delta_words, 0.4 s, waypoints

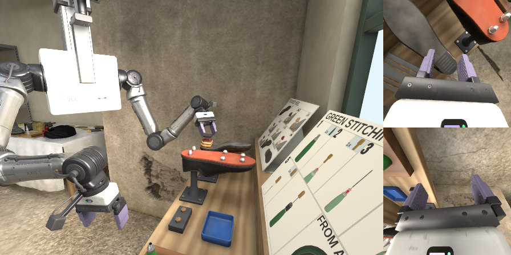R -237 354 405, 12 99 8, -98 10 19, 94. L 82 214 815, 23 72 -65, -94 0 -34, 50. Base. Camera 456, 0 23 97, 100 0 0

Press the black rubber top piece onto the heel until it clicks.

R right 0 L down 5 near 1 tipaway 0 close 10 B500500500
